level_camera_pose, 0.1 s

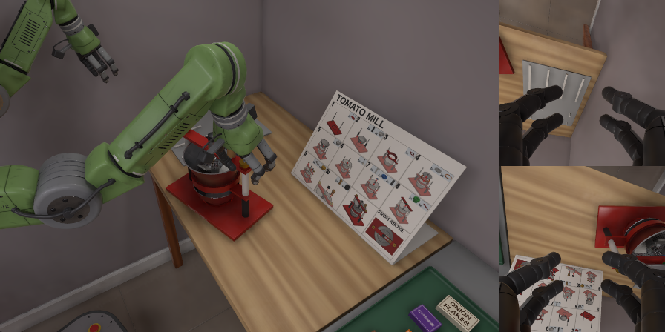R -4 482 560, 19 95 23, -76 0 65, 46, tips 19 -31 146, 18 31 147, -18 31 146, -18 -31 147. L -444 492 1014, 21 95 22, -72 0 69, 44, tips 18 30 147, 18 -30 146, -18 -30 146, -18 30 146. Base. Camera 794, 0 65 76, 100 0 0
R499620390519595523424500565046t500500500i500500500m500500500r500500500 L389623503521595522428500569044t500500500i500500500m500500500r500500500 B500500500

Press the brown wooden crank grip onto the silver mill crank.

R500620388521595522427500569046 Lt500501499
